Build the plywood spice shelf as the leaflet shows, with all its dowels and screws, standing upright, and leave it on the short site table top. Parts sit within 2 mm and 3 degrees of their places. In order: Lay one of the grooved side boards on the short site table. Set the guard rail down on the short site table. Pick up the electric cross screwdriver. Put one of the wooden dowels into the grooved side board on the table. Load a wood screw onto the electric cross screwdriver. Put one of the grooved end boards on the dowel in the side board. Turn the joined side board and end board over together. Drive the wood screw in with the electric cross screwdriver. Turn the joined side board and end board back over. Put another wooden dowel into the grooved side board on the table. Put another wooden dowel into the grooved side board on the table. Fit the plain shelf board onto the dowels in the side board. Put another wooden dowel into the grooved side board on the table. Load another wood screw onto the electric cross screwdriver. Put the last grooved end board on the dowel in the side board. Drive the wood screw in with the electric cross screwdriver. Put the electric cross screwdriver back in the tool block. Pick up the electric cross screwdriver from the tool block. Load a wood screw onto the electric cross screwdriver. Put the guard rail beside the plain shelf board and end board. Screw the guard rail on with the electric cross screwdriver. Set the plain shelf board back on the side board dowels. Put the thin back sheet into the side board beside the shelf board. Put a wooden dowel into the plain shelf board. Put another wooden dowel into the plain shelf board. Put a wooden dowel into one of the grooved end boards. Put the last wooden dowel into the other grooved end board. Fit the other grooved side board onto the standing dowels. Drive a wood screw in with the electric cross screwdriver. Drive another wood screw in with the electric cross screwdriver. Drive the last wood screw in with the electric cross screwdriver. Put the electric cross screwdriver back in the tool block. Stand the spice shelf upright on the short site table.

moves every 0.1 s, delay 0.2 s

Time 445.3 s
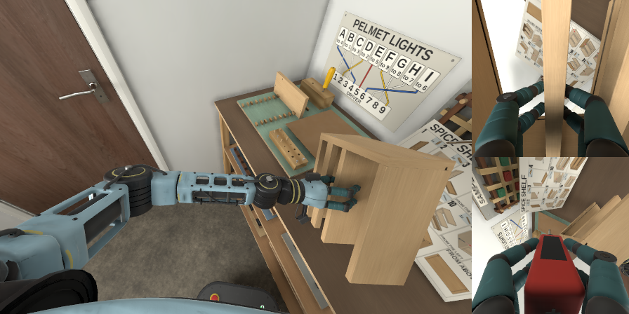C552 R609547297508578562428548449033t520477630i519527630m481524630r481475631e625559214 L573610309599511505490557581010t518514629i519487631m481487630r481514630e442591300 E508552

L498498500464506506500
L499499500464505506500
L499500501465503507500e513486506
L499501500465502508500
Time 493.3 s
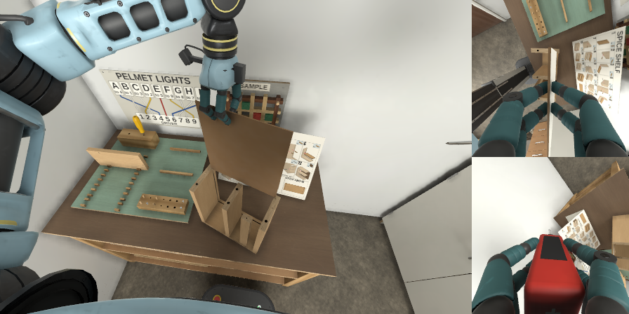C552 R609547297508578562428548449033t520477630i519527630m481523630r481475631e625559214 L492571337496600492546509588000t519506629i519494630m481494629r481506629e426531308 E508552

L497499497501503501500
L498499498500500501500
L499499500500497501500
L500499500501496501500
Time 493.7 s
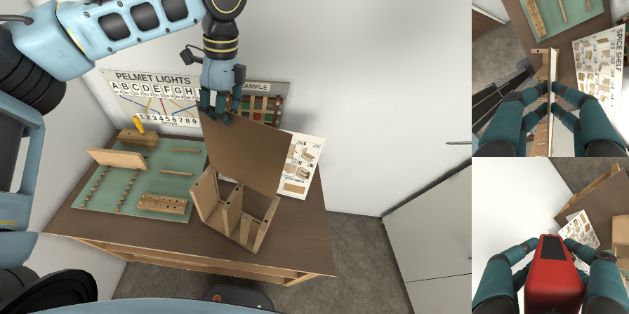C552 R609547297508578562428548449033t520477630i519527630m481523630r481475631e625559214 L492571336496600493550509586000t519506629i519494630m481494629r481506629e425531308 E508552

hold
L499499498501500501500
L498500497500502501500
L497500496500504501500
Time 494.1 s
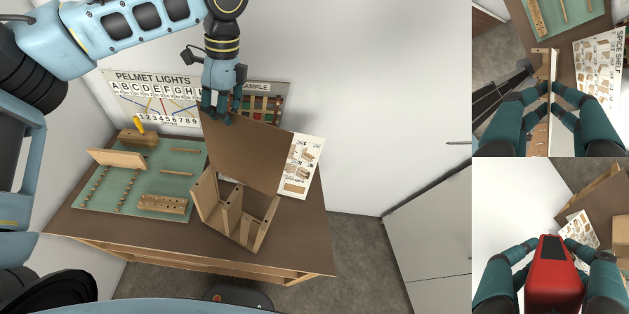C552 R609547297508578562428548449033t520477630i519527630m481523630r481475631e625559214 L492571337496600493547509588000t519506629i519495630m481494629r481505629e426531308 E508552

hold
L498499498501500500500i500545438r499456457
L499499500501497501500
L500499500501496501500
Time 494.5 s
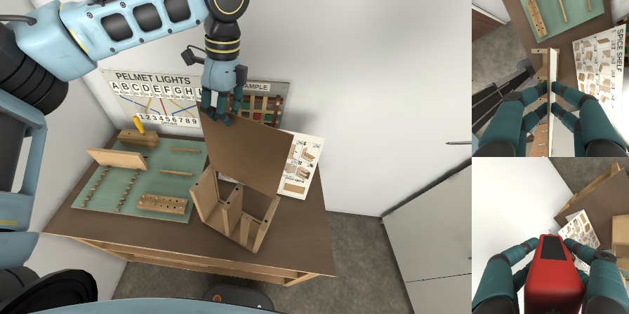C552 R609547297508578562428548449033t520477630i519527630m481523630r481475631e625559214 L492571336495600492549509587000t519506629i519494630m481494629r481506629e426531308 E508552

hold
L500500498501500501500
L499500497501502501500
hold
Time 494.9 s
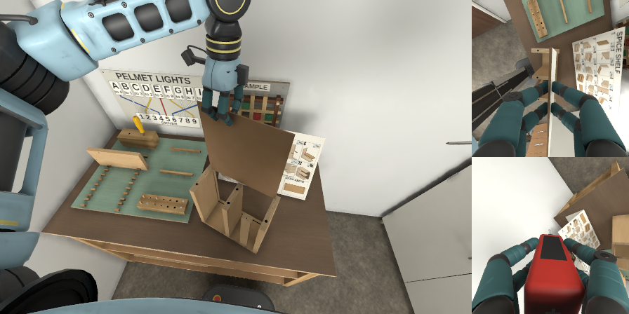C552 R609547297508578562428548449033t520477630i519527630m481523630r481475631e625559214 L493571336495600493546509588000t519507630i519495630m481494629r481506629e427531308 E508552

Rt498537480i501445455m501448460r501554455
hold
hold
L498502498
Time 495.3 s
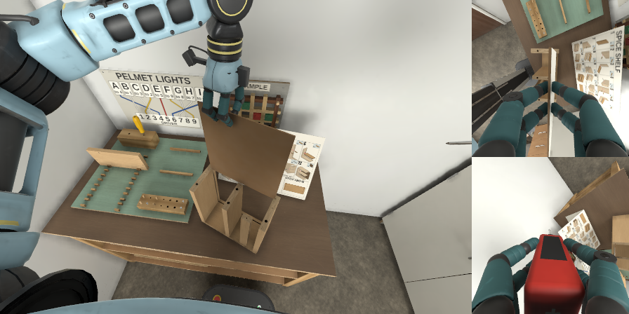C552 R609547297508578562428548449033t520477630i519527630m481523630r481475631e625559214 L493571336494600494547508588000t519506630i519495630m481494629r481506629e427531308 E508552

L499506498e502499500
L500511498499500500500
L500515498
L500520498
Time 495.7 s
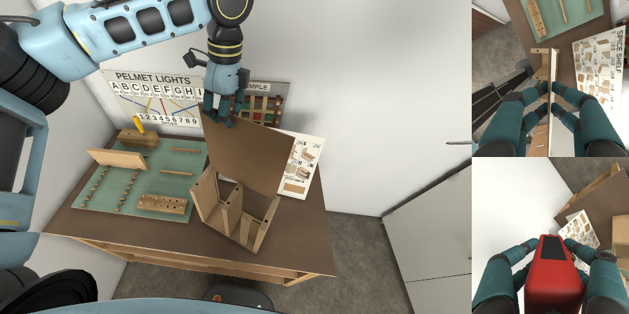C552 R609547297508578562428548449033t519477630i519526630m481524630r481475631e625559214 L493573336494600494547508588000t519506630i519495630m481494629r481506629e427531308 E508552

L500523498500500499500
L499530498
L498536498
L498541498e498516503
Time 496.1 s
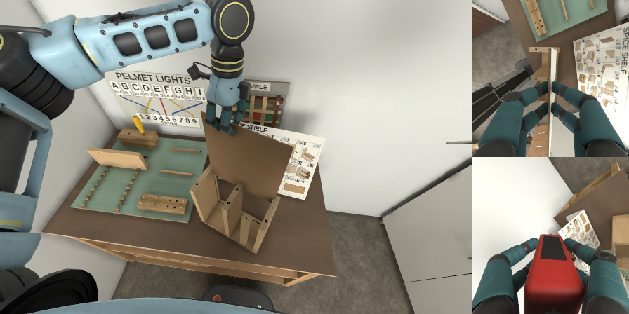C552 R609547297508578562428548449033t519477630i519526630m481524630r481475631e626559214 L494579336494600493547509588000t519506630i519495630m481494629r481506629e427533309 E508552

L498542499e499516503
L498542499e500517503
L498542498e501517503
L498543498
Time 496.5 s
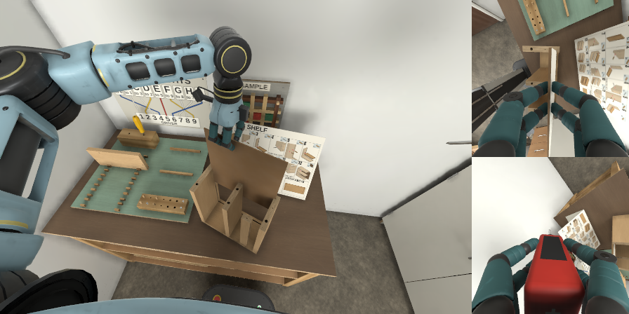C552 R609547297508578562428548449033t519477630i519526630m481524630r481475631e626559214 L494592336495600493547509588000t519506630i519495630m481494629r481506629e426539310 E508552

L498542498
L498543498
L498542498
L498543498
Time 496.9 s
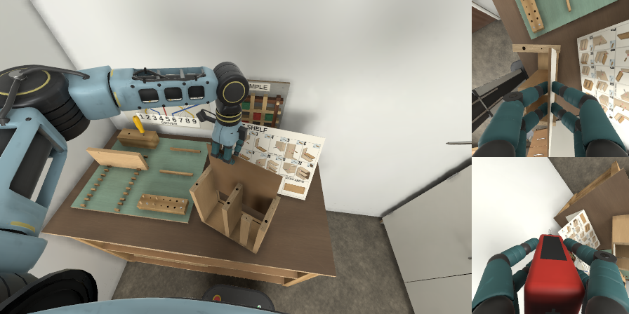C552 R609547297508578562428548449033t519477630i519526630m481524630r481475631e625559214 L494609336495600493547509588000t519506630i519495630m481494629r481506629e425545311 E508552

L498542498
L498540498e506516501
L498537498
L498528498
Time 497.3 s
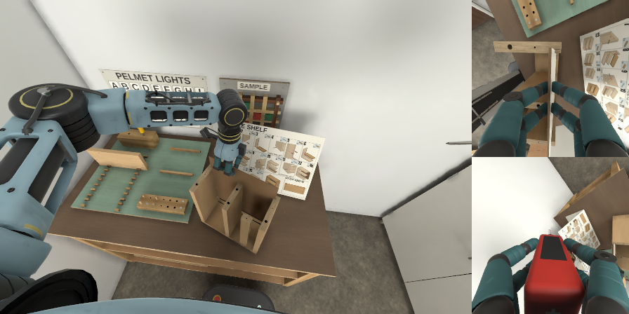C552 R609547297508578562428548449033t519477630i519526630m481524630r481475631e625559214 L494625336495600493547509588000t519506630i519495630m481494629r481506629e426552311 E508552

L498519499
L498513499
L498510499
L498508499
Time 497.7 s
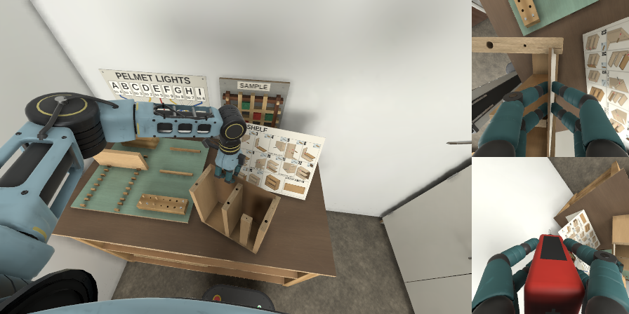C552 R609546297508578562428548449033t519477630i519526630m481524630r481475631e625559214 L494634336495600493547509588000t519506630i519495630m481494629r481506629e428557311 E508552

L498506499
hold
hold
L498500499
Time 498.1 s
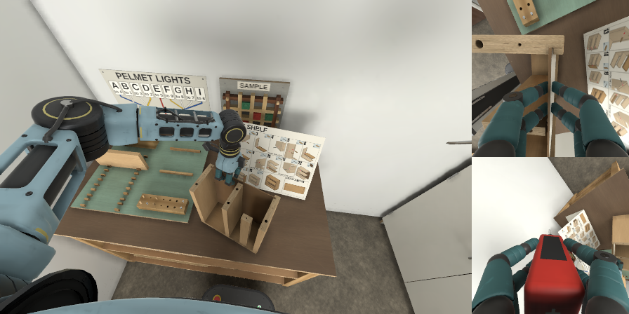C552 R609546297508578562428548449033t519477630i519526630m481524630r481475631e625559214 L494637336495600493547508588000t519506630i519495630m481494629r481506629e429558311 E508552

Lt500476486i499541456m499541455r499463471
L498499499t500492496i500518489m500519489r500485493
Lt500501500i500499500m500499500r500501500
Lt500503500i500497500m500497500r500503500
L498500498499500500500t500505500i500496500m500496500r500505500
Lt500508501i500491500m500493500r500508500
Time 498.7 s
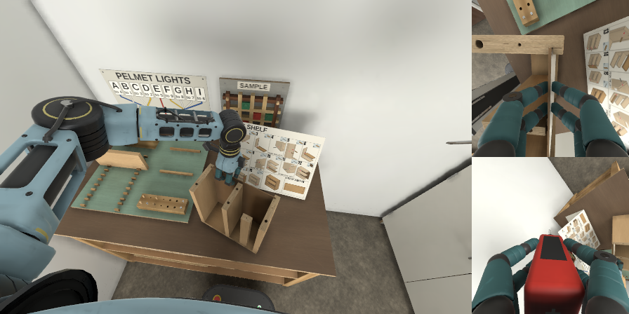C552 R609547297508578562428548449033t519477630i519526630m481524630r481475631e625559214 L494637336495600493547508588000t519507630i519493630m481493630r481507630e429558312 E508552

Lt500508501m500492501r500508501
Lt500504501m500494501r500505501
L499497499
L499487499
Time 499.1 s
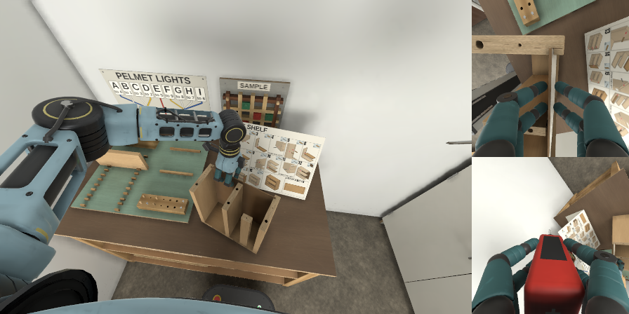C552 R609546297508578562428548449033t519477630i519526630m481524630r481475631e626559214 L494637336495600492547509588013t519515631i519486631m481487630r481514630e429559311 E508552

L498475499
L498465499
L498459499
L499455499e496478500
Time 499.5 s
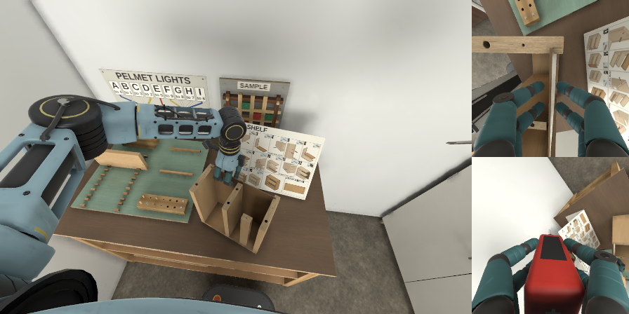C552 R609547297508578562428548449033t519477630i519526630m481524630r481475631e626559214 L494633336495600492547509588017t519516631i519483631m481484631r481516631e428557311 E508552

Re500497499 L498455499e497477500
L499467499
L499483499
hold
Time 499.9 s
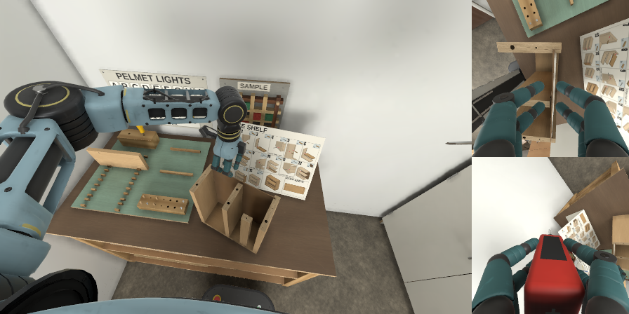C552 R609547297508578562428548450033t519477630i519526630m481524630r481475631e626559214 L493619336495600493547509588017t519516631i519483631m481484631r481516631e426550311 E508552

hold
hold
hold
hold
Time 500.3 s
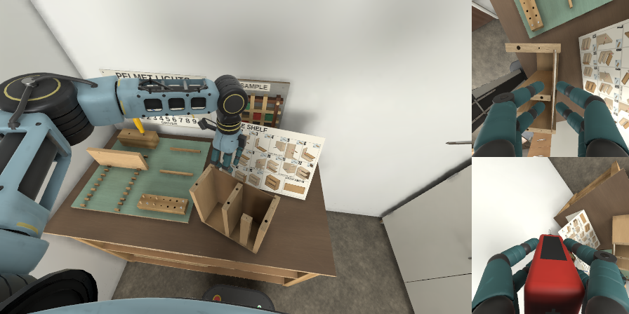C552 R609547297508578562428548449033t519477630i519526630m481524630r481475631e625559214 L494615336495600492547509588017t519516631i519483631m481484631r481516631e426548311 E508552

B498504500
B493514501
B486529501
B480540502
